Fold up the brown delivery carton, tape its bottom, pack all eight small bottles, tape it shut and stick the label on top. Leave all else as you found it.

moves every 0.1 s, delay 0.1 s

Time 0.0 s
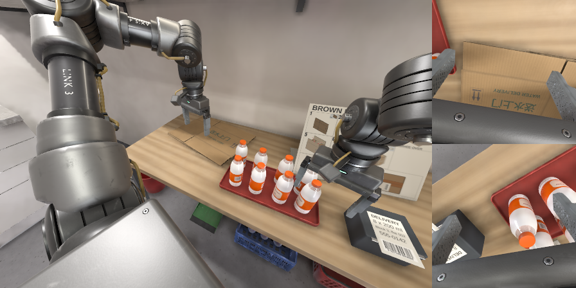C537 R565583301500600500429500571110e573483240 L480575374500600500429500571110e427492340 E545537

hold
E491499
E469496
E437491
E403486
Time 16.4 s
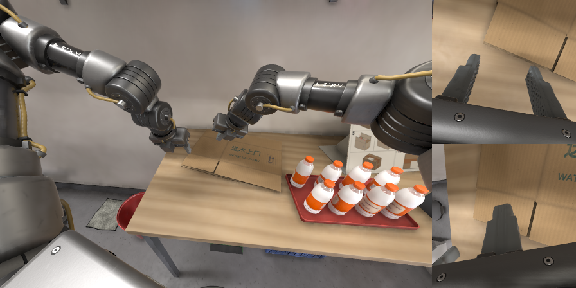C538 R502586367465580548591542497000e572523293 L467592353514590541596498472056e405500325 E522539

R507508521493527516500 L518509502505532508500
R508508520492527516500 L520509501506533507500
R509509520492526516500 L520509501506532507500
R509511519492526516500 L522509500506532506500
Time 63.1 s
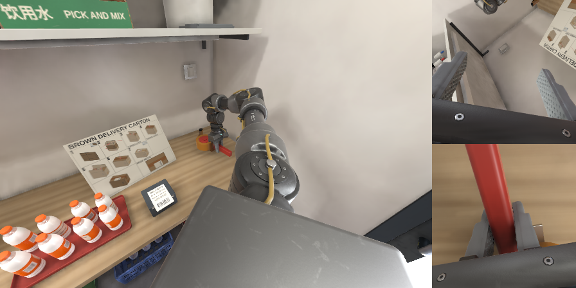C537 R505644418511599490429500429022e532554380 L381547284556522580430564531084e375557181 E432538

hold
hold
hold
R489491500502495505500
R477482500504489509500
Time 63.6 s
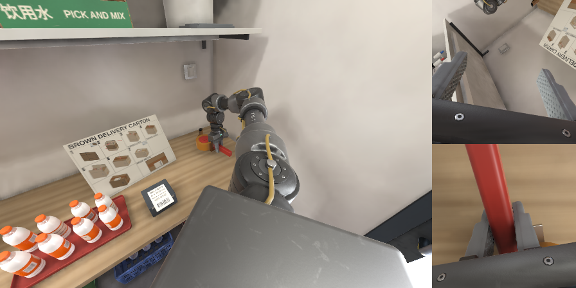C537 R504644417510599490429500429022e533554380 L381547284556522580430564531084e375557181 E432538

R462470500507481514500
R454462499509477517500
R449457497511474518500
R450455496512474518500
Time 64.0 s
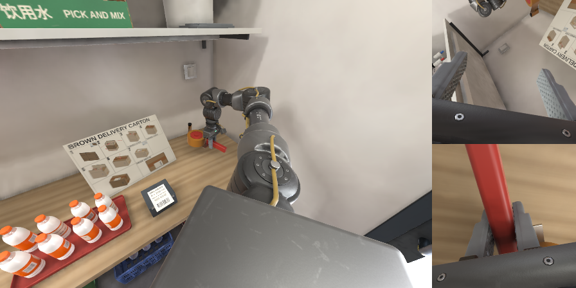C537 R489632418493600500452497412022e539552379 L381547284556522580430564531084e375557181 E432538

R451454495514474517500
R453454493515475516500
R453452491517475516500
R454451489518476515500
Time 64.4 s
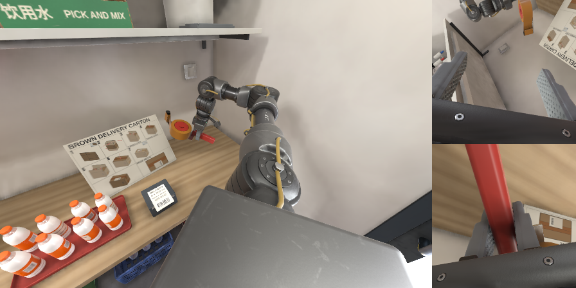C538 R469615416470594513486509401022e543551378 L381547284556522580430565531084e375557181 E432538

R456451487520477514500
R458452486521478513500
R459452484522479512500
R460451483523480512500
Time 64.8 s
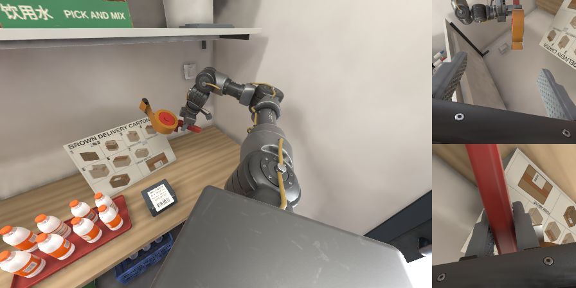C537 R450593410446580526517541410022e544550378 L381547284556522580430564531084e375557181 E432538

R461451480525480511500
R463452478526481510500
R464453476527483509500
R465454475528485509500
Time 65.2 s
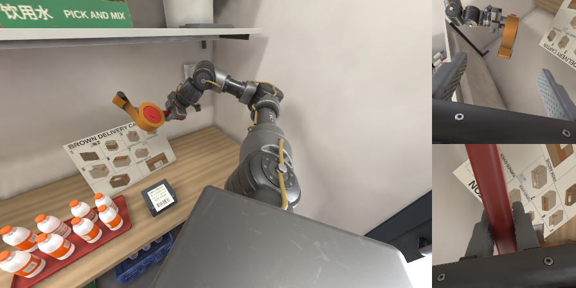C537 R434575402429560536530573438022e542549378 L381547284556522580430564531084e375557181 E432538

R467455474529487508500
R469457472529488508500e489491501
R470458470530489507500e486488502
R472459468530490507500
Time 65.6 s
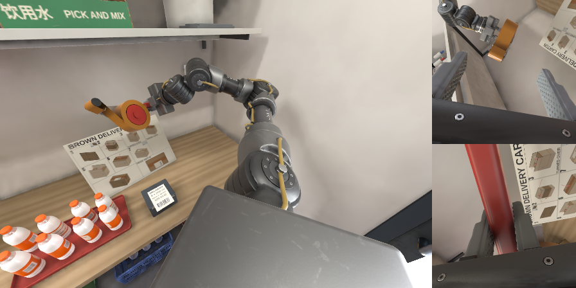C537 R423560393419539543531592474022e537545379 L381547284556522580430565531084e375557181 E432538

R474463466531493506500
R474465465531494506500
R475467463532496506500
R477469463531498505500
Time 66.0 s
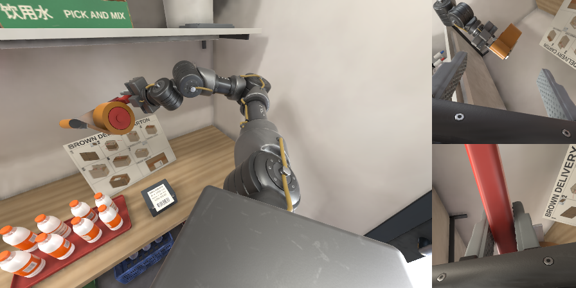C537 R412545380412513547525595519022e527542380 L381547284556522580430564531084e375557181 E432538

R483476467526499504500
R488483474519500503500
R495491486510500502500
hold
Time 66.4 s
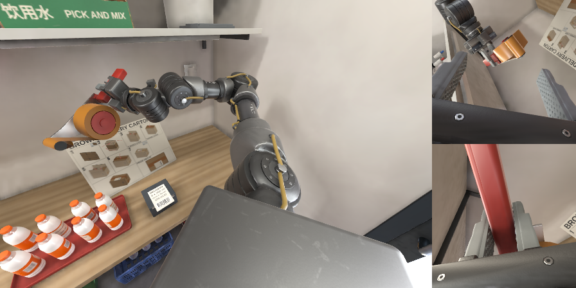C537 R405537368412494547521584550022e519542381 L381547284556522580430565531084e375557182 E432538

hold
hold
R500499499499500501500
hold
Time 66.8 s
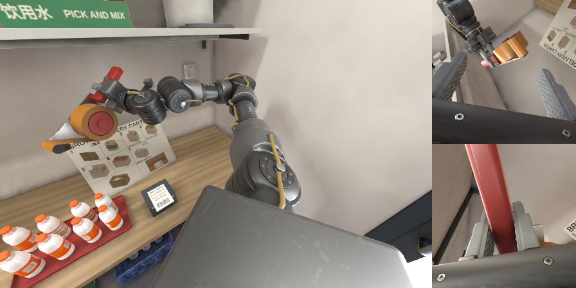C537 R405536368412492547520583551022e519543381 L381547284556522580430564531084e375557181 E432538

hold
R501499500
hold
hold
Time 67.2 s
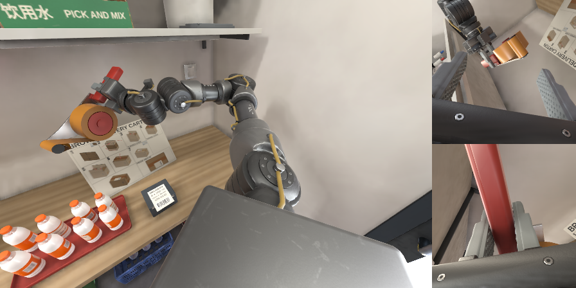C537 R405536368412492547520584551022e520543381 L381547284556522580430564531084e375557181 E432538

R501500500
hold
R501500500
hold
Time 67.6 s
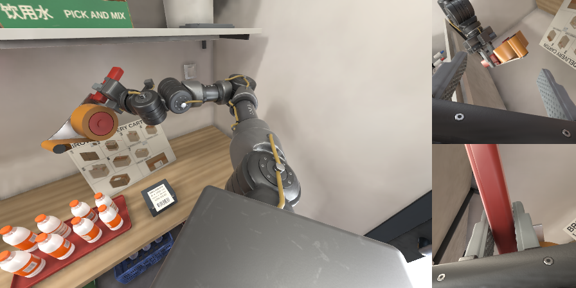C537 R405537368412492547520584551022e520543381 L381547284556522580430565531084e375557181 E432538

hold
hold
B500500502
R500499500499500501500 B500500509
B500500520
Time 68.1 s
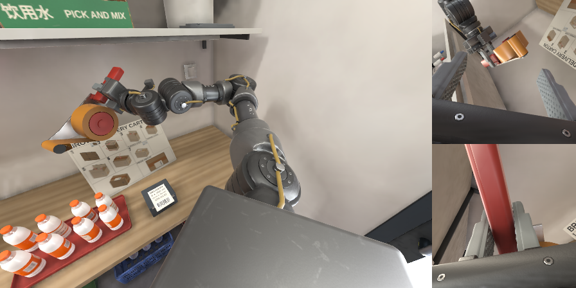C538 R405537368412492547520584551022e520543381 L381547284556522580430564531084e375557181 E432538

R499499498 B500500531
L499500497 B500500540
L499500496 B500500549
R499499498 B500500558
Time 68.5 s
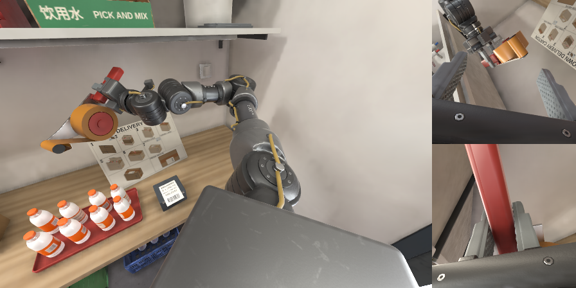C538 R405537368412492547520584551022e520543381 L381547284556522580430565531084e375557181 E432538

L500499498 B500500564
B500500571
B500500575
R500499498 B500500579
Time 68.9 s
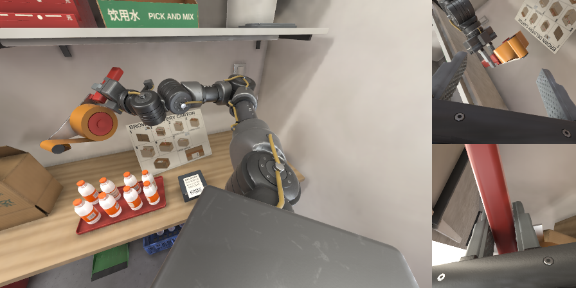C538 R405537368412492547520584551022e520543381 L380547284556522580430565531084e375557181 E432538

L500499498 B500500580
B500500580
B500500581
L501500499 B500500578
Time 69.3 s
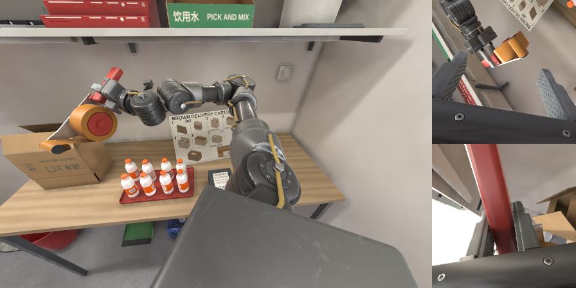C537 R405537368412492547520584551022e519543381 L380547284556522580430565531084e375557181 E432538

B500500575
B500500569
B500500563
B500500556
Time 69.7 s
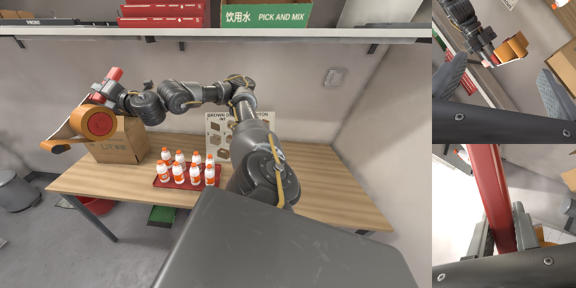C537 R405537368412492547520584551022e520543381 L380547284556522580430565531084e375557181 E432538

R502499501 L502499501 B500500548
B500500538
R502499501 B500500528
R502499501 B500500518
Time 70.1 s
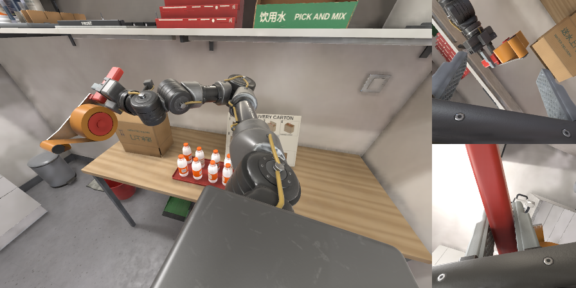C537 R405537368412492547520584551022e521543381 L380547284556522580430565531084e375557182 E432538

L502499501
R502499501 L502500501 B502500502
B507500499
B512500499
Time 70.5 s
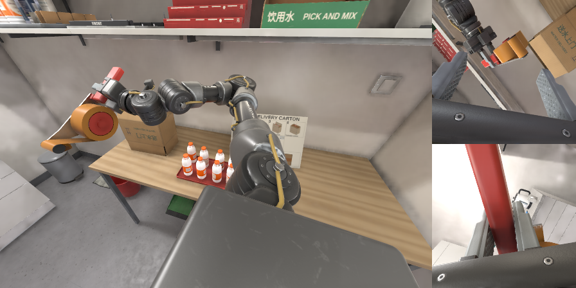C537 R405536368412492547519584551022e519544381 L380547284556522580430564531084e374557182 E432538

B518500499
B524500500
L498500500 B529500500
B533500500
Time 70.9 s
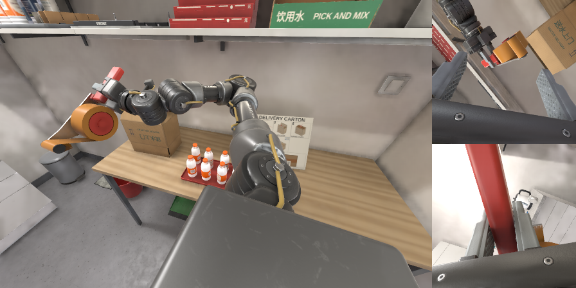C537 R405537368412492547520584551022e522543381 L380547284556522580430564531084e377557181 E432538

B538500500
B544500500
R499500500499500500500 B548500500
B551500501
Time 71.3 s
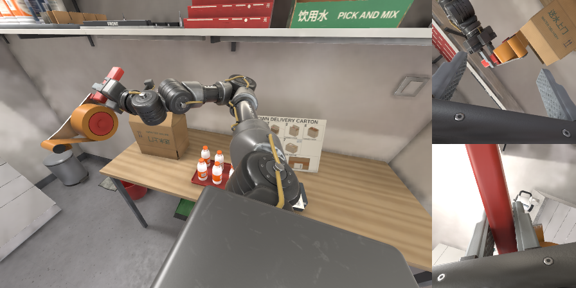C537 R405536368412492547520584551022e520543381 L380547284556522580430564531084e375557182 E432538

B556500501
B559500501
B563500500
B566500501
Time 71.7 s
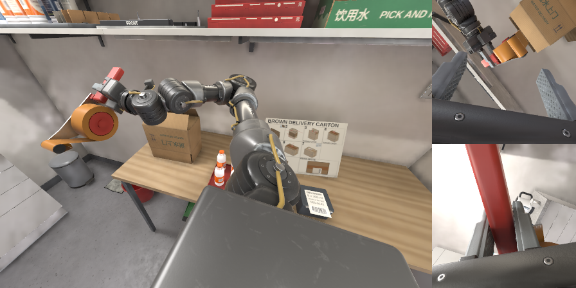C537 R405537368412492547520584551022e523543380 L380547284556522580430564531084e378557180 E432538

B568500501
B571500501
B572500500
B573500501
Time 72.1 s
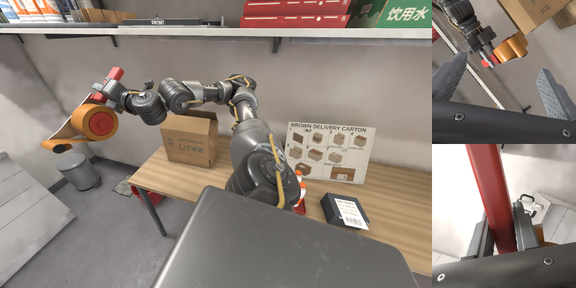C537 R405537368412492547520584551022e520543381 L380547284556522580430564531084e375557182 E432538

B574500501
B574500501
B574500501
B575500501
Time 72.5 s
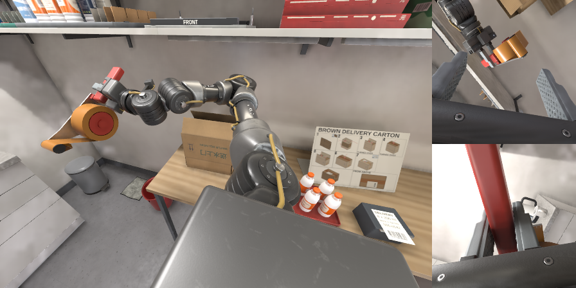C537 R405536368412492547520584551022e524543380 L380547284556522580430564531084e379557180 E432538

B575500501
B573500500
B571500500
B569500501
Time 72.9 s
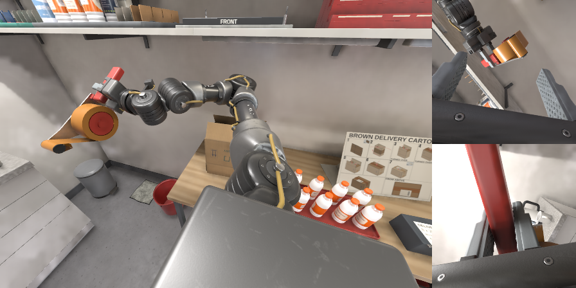C538 R405537368412493547520584551022e521543381 L381548284556522580431565531084e376557181 E432538

B568500501
B565500501
B562500501
B559500501
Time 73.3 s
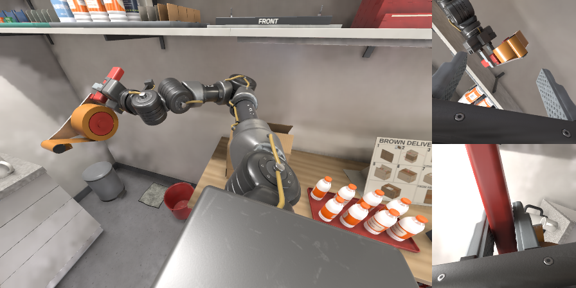C537 R405537368412492547520584551022e520543381 L381547284556522580430565531084e375557181 E432538

B555500500
B551500500
B548500500
B542500501
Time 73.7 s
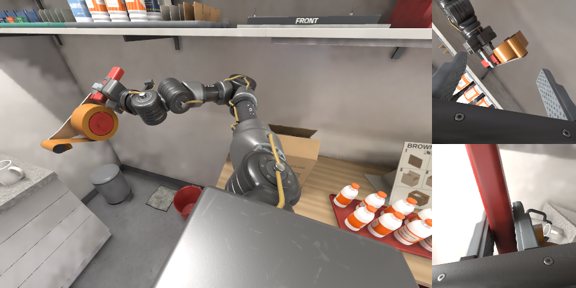C537 R405537368412492547520584551022e523543380 L381547284556522580430565531084e378557181 E432538

B538500501
B534500500
B528500500
B523500500
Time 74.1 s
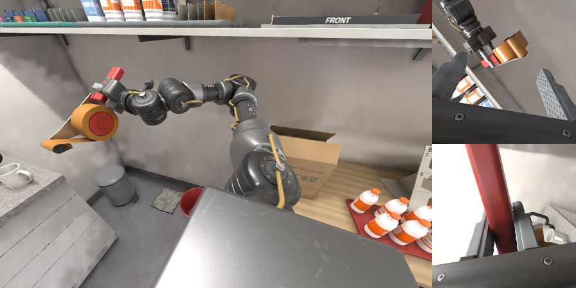C538 R405537368412492547520584551022e521543381 L381547284556522579430565531084e376557181 E432538

B518500500
B512500500
B507500500
B502500499
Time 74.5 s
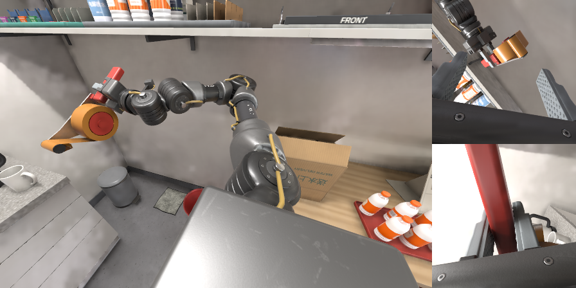C537 R405537368412492547520584551022e521543381 L381547284556522579430565531084e376557181 E432538

B500500494
B499500487
B500500479
R501500502 L501500501 B500500472
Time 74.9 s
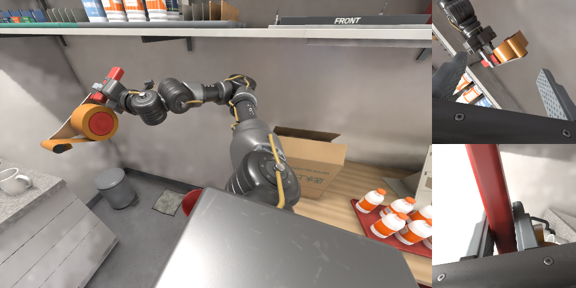C537 R405536368412492547520584551022e520543381 L380547284556522580430564531084e375557182 E432538

L501500501 B500500464
B500500458
B500500452
R502499500 L502499500 B500500447
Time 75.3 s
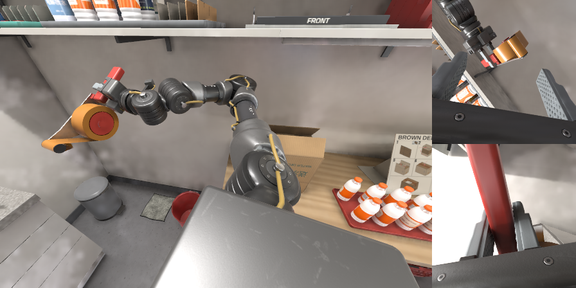C537 R405537368412492547520584551022e520543381 L381547284556522580430565531084e375557182 E432538

B500500441
B500500436
R501499500 B500500430
R502499500 B500500426
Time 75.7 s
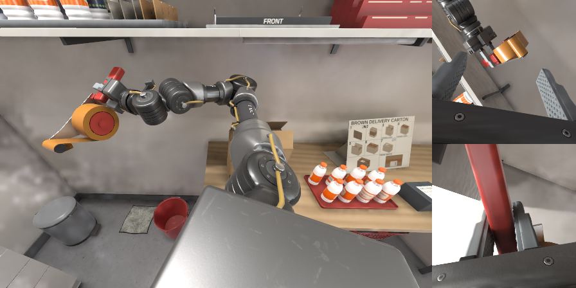C537 R406537369412492547520584551022e521543381 L381547285556522580430565531084e376557182 E432538

L502499500 B500500423
B500500421
L501499500 B500500418
R501499499 B500500416
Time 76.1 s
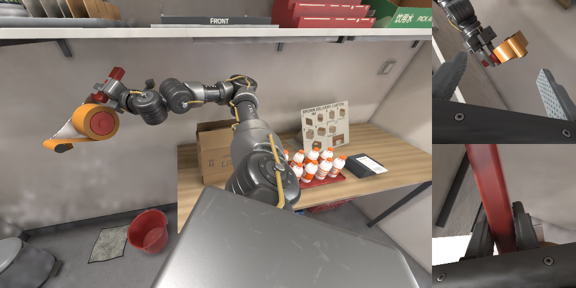C537 R406537369412492547520584551022e521544381 L381547285556522580430565531084e375557182 E432538

B500500415
B499500415
B499500415
B500500417
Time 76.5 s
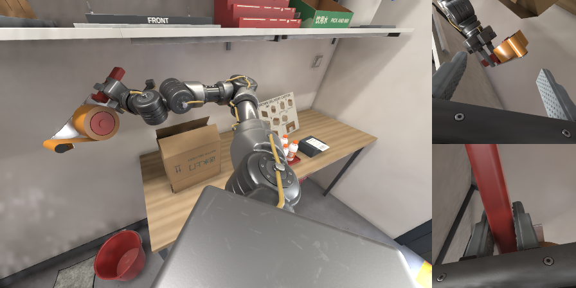C538 R406537369412492547520584551022e521544381 L381547285557522579430565531084e375557182 E432538

B501500418
B500500421
B500500423
B500500426
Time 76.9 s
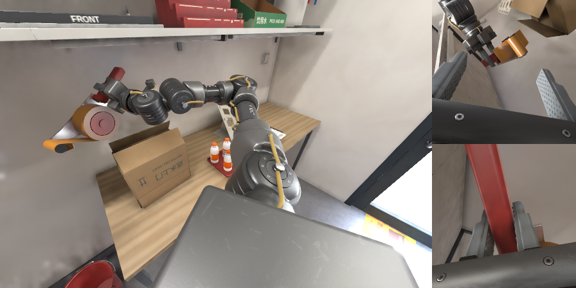C537 R406537369412492547520584551022e521544381 L381547285556522579430565531084e376557182 E432538

B500500430
B500500436
B500500440
R499499498 L500500498 B500500446
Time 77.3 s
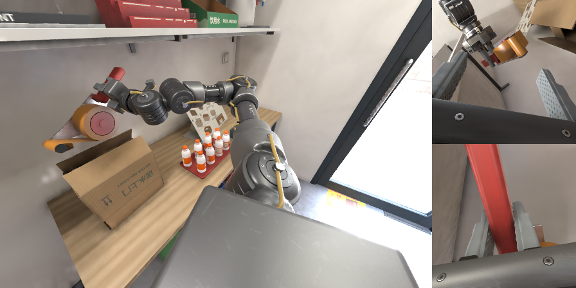C538 R406537369412492547520584551022e518544381 L381547285556522579430565531084e376557179 E432538

B500500451
L500499498 B500500458
B500500465
B500500472
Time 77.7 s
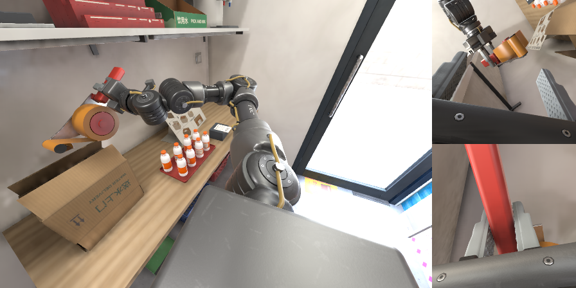C538 R406537368412492547520584551022e521543381 L381547285556522580430564531084e375557182 E432538

R499499498 L500500498 B500500479
B500500485
R498499498 L499500498 B500500493
hold
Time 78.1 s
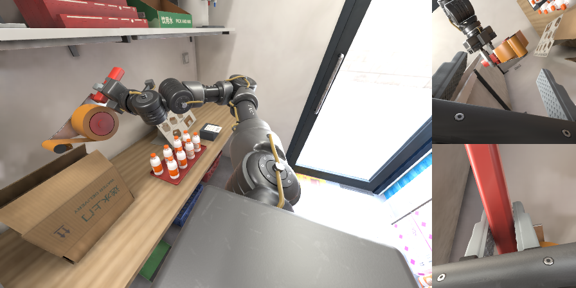C537 R405537368412492547520584551022e520543381 L381547284556522580430564531084e375557181 E432538

hold
hold
hold
hold
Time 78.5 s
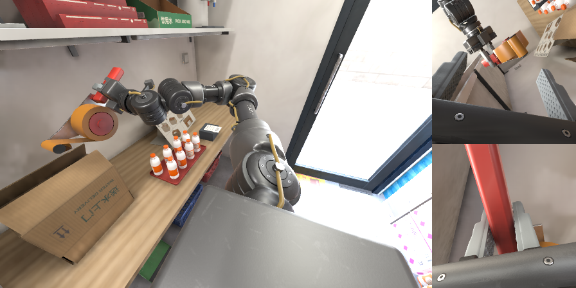C537 R405537368412492547520584551022e520543381 L381547284556522580430564531084e375557182 E432538

E503500
E522500
E552500
E586500
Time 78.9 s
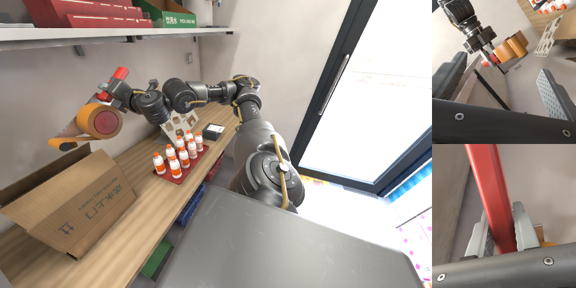C537 R417537375416492554524584549022e532543379 L386547294563522575433564537084e372557191 E436538

E614500
E630499
E630499
E615499
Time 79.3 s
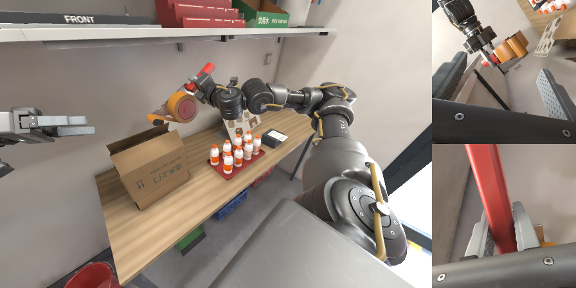C537 R501537395454492588545584531022e604543342 L434547340591522534460564565084e372557258 E466538

E586500
hold
hold
hold
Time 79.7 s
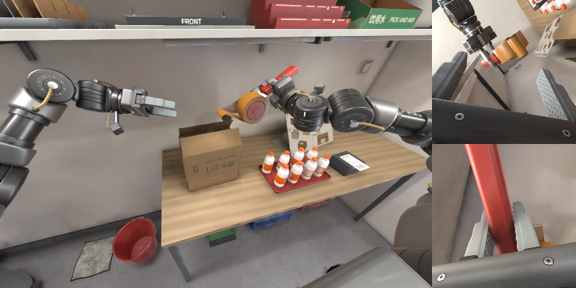C537 R551537387481492598552584517022e633543306 L470547353597522506481564574084e387557293 E483538

hold
hold
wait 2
R511499502 L502506501502498503505
R525501506 L504512502503496506510
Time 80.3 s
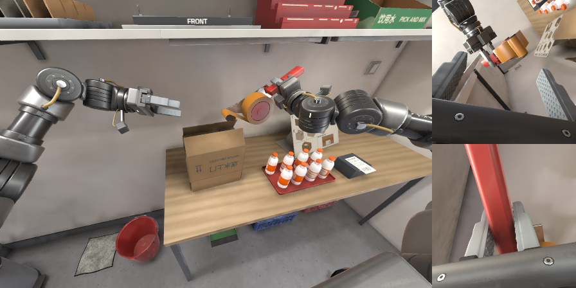C537 R553537387482492598552584516022e635544304 L471548354597523507479564574084e388557293 E483538

R542505512 L507516504505495509500
R552509517 L508517506506494511512
R555517522 L509520510507492513500
R550525525 L509522513508491515505
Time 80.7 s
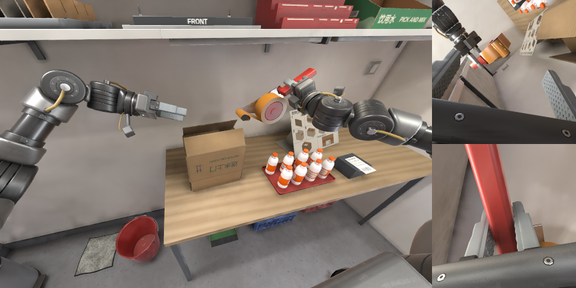C537 R571541394482492598552584516022e642551292 L474555357592536517465554577098e387557293 E483538

R540535528 L507523518509491516500
R530542529 L506521522510492515505
R520549529 L505520525510492515500
R512552528 L505520527510492515500
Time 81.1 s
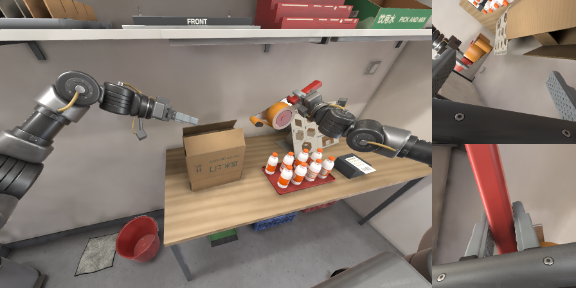C537 R585557405482492598552584517022e643555291 L477564365580551533447534577108e391554295 E483538

R504554527e485510529 L505521530510492515500
R499555526 L504522533510492515500
R493554526 L504519531509493513500
R490554524 L503517527508494510500
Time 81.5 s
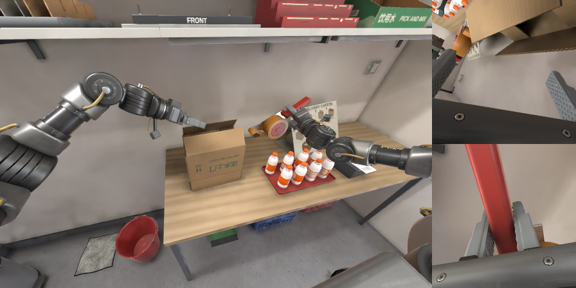C537 R585579416482492598552584517022e636560303 L479572377565560548434512574108e399551299 E483538

R489545518 L502514522507496508500
R491532512 L501511518505497506500
R494515506 L501505510503498504500
R497504501
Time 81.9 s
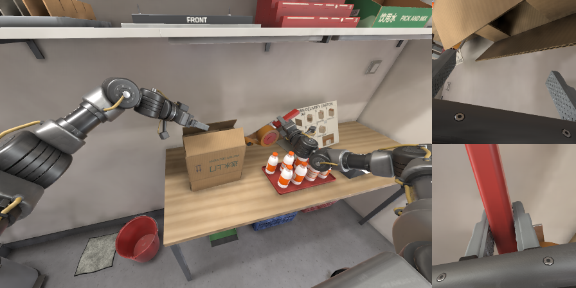C537 R582594422482492598552584517022e628567311 L480577385557562555430500572108e404551300 E483538

hold
hold
L499500499
hold
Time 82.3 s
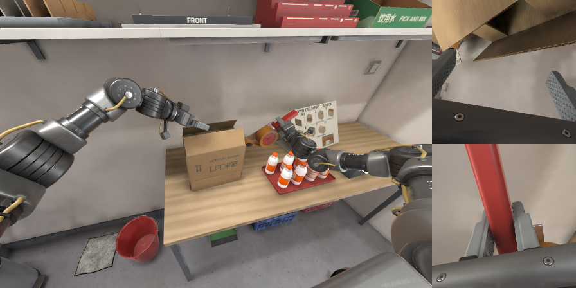C537 R582594422482492598552584516022e628567311 L480577385556562555430500572108e404551301 E483538

hold
R500498500
hold
hold
R499498499
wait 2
